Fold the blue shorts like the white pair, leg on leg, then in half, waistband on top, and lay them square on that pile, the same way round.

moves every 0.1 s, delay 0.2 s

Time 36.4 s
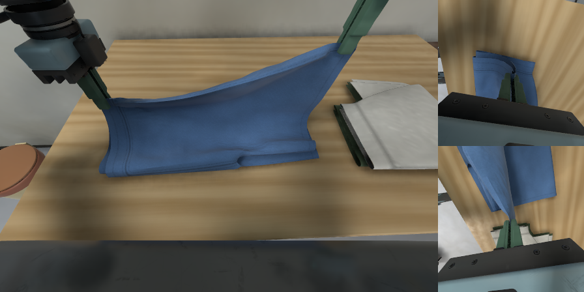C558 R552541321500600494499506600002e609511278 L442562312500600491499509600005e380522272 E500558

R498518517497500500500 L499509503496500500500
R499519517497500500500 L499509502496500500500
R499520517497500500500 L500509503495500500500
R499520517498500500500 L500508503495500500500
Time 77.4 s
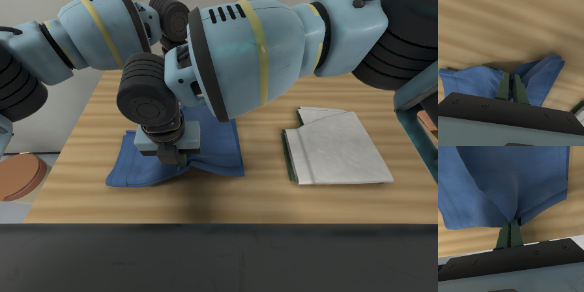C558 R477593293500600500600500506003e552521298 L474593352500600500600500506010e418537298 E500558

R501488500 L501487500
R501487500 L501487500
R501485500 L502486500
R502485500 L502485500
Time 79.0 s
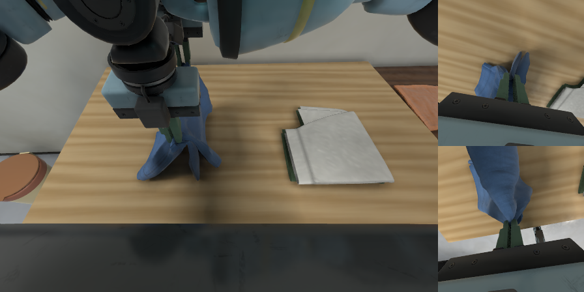C558 R479566293500600500600500505003e556508294 L476566352500600500600500505010e423524298 E500558

R501483500 L502484500
R501483500 L502484500
R501484500 L502484500
R502485500 L502484500
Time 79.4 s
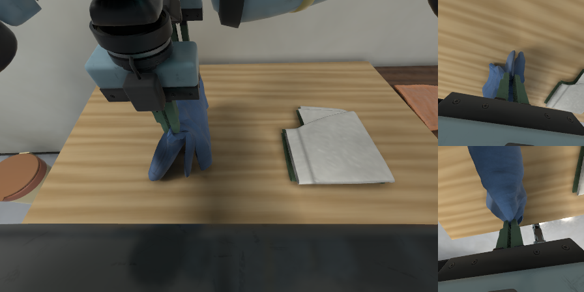C558 R479559293500600500600500505003e557504292 L477559352500600500600500505010e425519297 E500558

R502486500e501491496 L501486500
R501486500 L501486500
R501486499 L501487500
R501488499 L501489500
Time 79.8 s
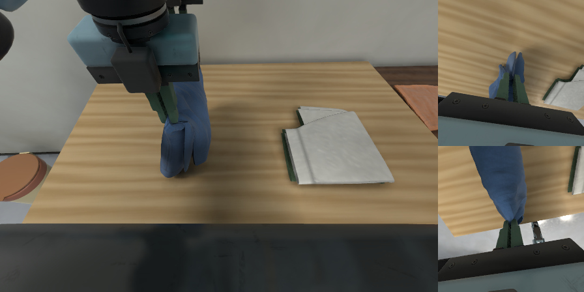C558 R480552293500600500600500505003e557502291 L478552352500600500600500505010e428516296 E500558

R501489500 L501489500
R501490500 L501489500
R501491500 L501491500
R500495500 L501495500
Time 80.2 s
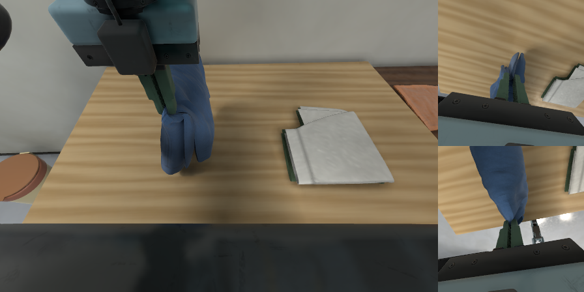C558 R481547293500600500600500505003e558499290 L478547352500600500600500505010e430514296 E500558

hold
hold
hold
hold
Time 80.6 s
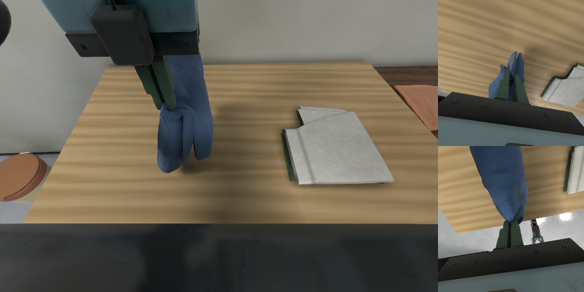C558 R481545293500600500600500505003e558499289 L478545352500600500600500505010e431513296 E500558

hold
hold
hold
hold
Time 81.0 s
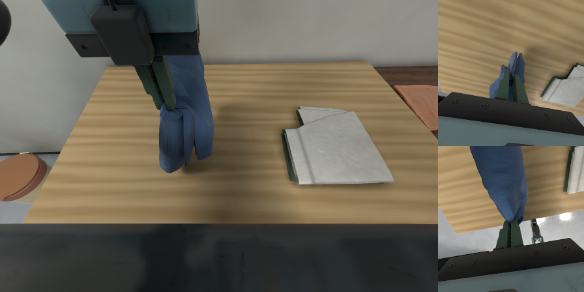C558 R481545293500600500600500505003e558499289 L478545352500600500600500505010e431513296 E500558

hold
hold
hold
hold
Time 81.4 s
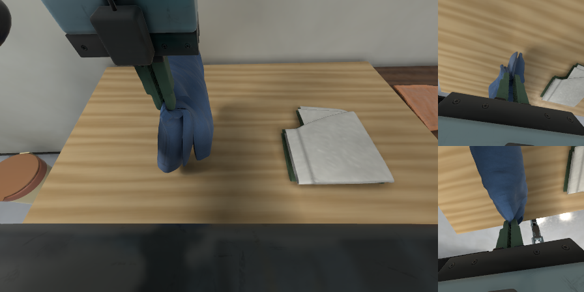C558 R481545293500600500600500505003e558499289 L478545352500600500600500505010e431513296 E500558

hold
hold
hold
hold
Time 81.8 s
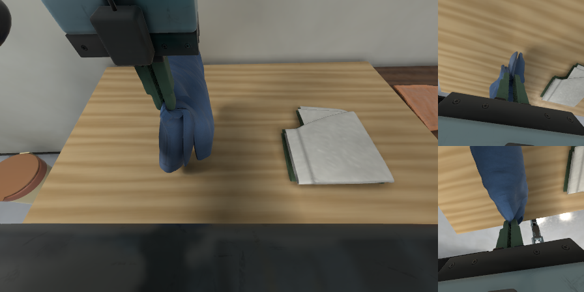C558 R481545293500600500600500505003e558499289 L478545352500600500600500505010e431513296 E500558

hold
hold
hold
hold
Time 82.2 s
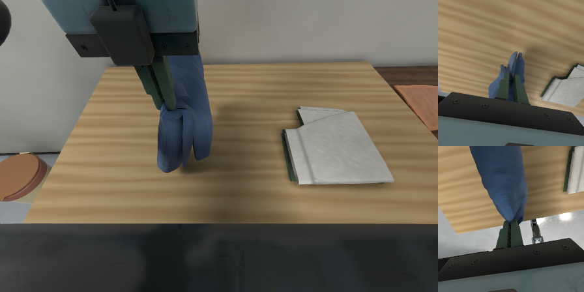C558 R481545293500600500600500505003e558499289 L478545352500600500600500505010e431513296 E500558

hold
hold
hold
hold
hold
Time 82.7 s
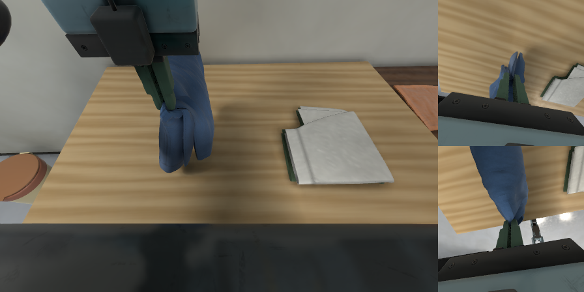C558 R481545293500600500600500505003e558499289 L478545352500600500600500505010e431513296 E500558

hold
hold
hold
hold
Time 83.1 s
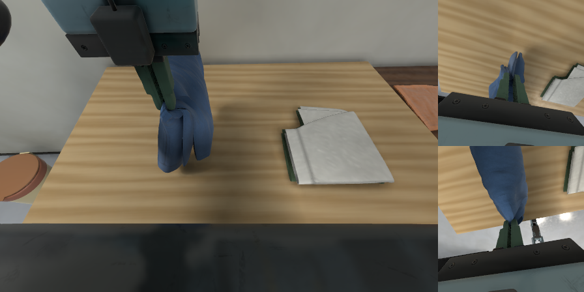C558 R481545293500600500600500505003e558499289 L478545352500600500600500505010e431513296 E500558

B500499500
B500496500
B500492500
B500488500
B500484500
B500480500
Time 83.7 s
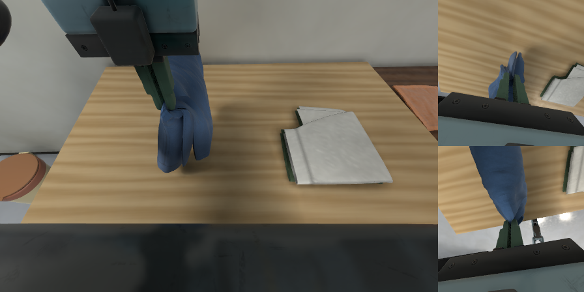C558 R481545293500600500600500505003e559499289 L478545352500600500600500505010e432513296 E500558

B501477500
B501474500
B500472500
B500470500
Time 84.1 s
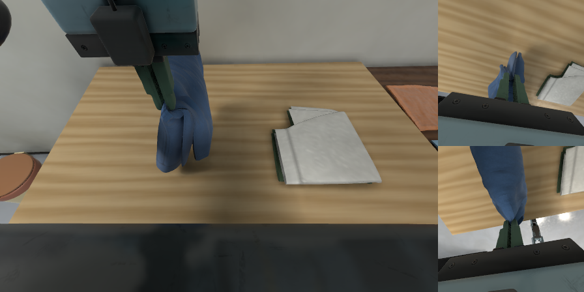C558 R481545293500600500600500505003e558499290 L478545352500600500600500505010e431513296 E500558

B501467500
B501465500
B500464500
B500463499
